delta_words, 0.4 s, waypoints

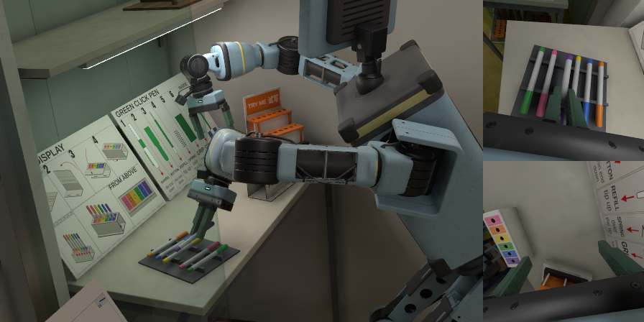R -146 679 1937, 20 97 -13, -81 24 53, 110. L -184 766 1473, -42 76 -49, -76 -1 64, 10. Base. Camera 824, -4 37 93, 99 10 0

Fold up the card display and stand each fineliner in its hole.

R right 0 L right 59 up 37 away 105 tipaway 20 ccw 1 tipright 14 close 3 B500500500
